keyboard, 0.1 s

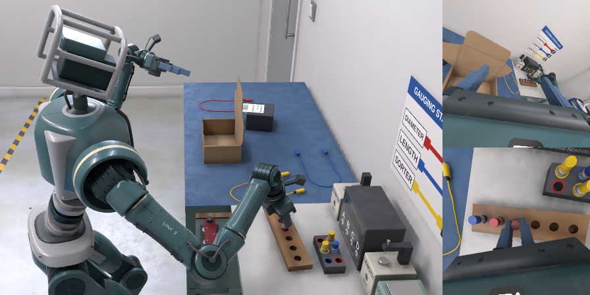R 215 952 1172, 35 92 19, 47 0 -88, 16. L -122 678 1645, 93 19 -33, -22 -42 -88, 110. Base. Camera 1003, 1 51 86, 100 -2 0

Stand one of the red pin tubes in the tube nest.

R> d1 r20 s1 x16
